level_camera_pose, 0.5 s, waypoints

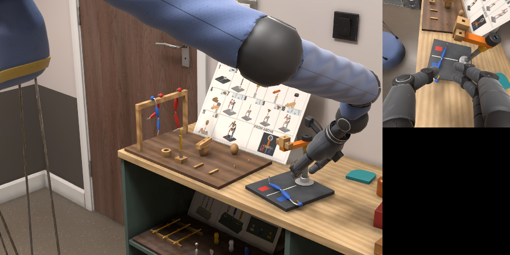R 301 704 1541, -30 76 58, 78 -16 61, 31, tips 0 -28 177, 15 26 178, -15 26 178. Base. Camera 825, 0 35 94, 100 1 0
R575676635470576558578484561031t500500500i500500500m500500500 B500500500

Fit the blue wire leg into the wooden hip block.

R575678633476580556520448583031
